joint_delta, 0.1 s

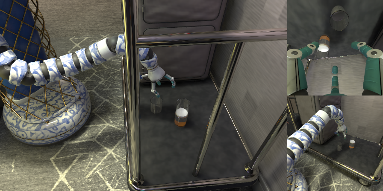R joints 2 16 -36 14 -49 -32 -56, 740 318 450, 33 22 -92, -4 97 22, 94, tips 0 -55 146, 48 27 146, -48 27 146. Torso joints 74. Camera 1207 -490 1307, -43 57 -70, 80 60 0

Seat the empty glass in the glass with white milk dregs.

R439480506523442500456500t500499500i500500500m500500500
